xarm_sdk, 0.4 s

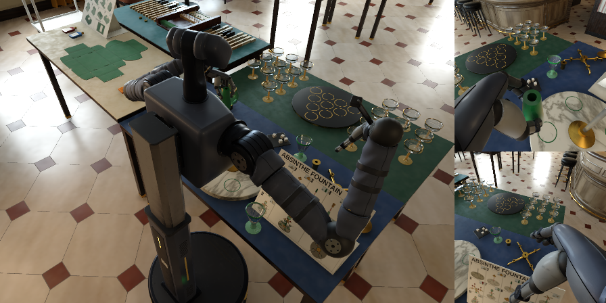R 330 -391 521, -1 50 -87, 100 0 0, 96, tips 15 -12 123, 21 106 124, 4 106 125, -13 107 122, -28 104 102. L 429 257 303, -20 -50 -84, -92 40 -2, 30, tips 15 -24 124, 23 -68 125, 6 -70 125, -10 -43 56, -22 -42 51. Base. Camera -463 -666 1193, 50 51 -70, 72 -69 2
right.set_servo_cartesian([329.6, -391.0, 521.1, -179.7, -29.9, 90.1])
right.set_gripper_position(850)
right.move_thumb(15.0, -12.1, 123.0)
right.move_index(21.1, 105.7, 124.2)
right.move_middle(4.0, 106.4, 125.3)
right.move_ring(-12.5, 106.7, 121.6)
right.move_little(-28.1, 104.4, 102.2)
left.set_servo_cartesian([428.7, 256.9, 302.7, -178.7, -32.7, -114.0])
left.set_gripper_position(266)
left.move_thumb(15.1, -24.0, 123.9)
left.move_index(23.5, -68.5, 125.1)
left.move_middle(6.0, -69.8, 124.6)
left.move_ring(-10.3, -42.7, 56.1)
left.move_little(-21.9, -41.6, 50.6)
base.move(0.0, 0.0, 0.0)

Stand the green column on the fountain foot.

right.set_servo_cartesian([329.5, -391.2, 521.1, -179.7, -30.0, 90.1])
right.move_thumb(14.9, -12.0, 123.1)
right.move_index(21.1, 105.6, 124.3)
right.move_middle(3.9, 106.3, 125.3)
right.move_ring(-12.6, 106.7, 121.6)
right.move_little(-28.2, 104.3, 102.2)
left.set_servo_cartesian([372.0, 166.6, 358.6, -178.9, -32.5, -136.6])
left.set_gripper_position(133)
left.move_thumb(16.5, -39.9, 119.9)
left.move_index(22.6, -62.2, 123.8)
left.move_middle(5.5, -61.1, 122.0)
left.move_ring(-10.7, -42.1, 56.0)
left.move_little(-21.2, -40.8, 51.0)
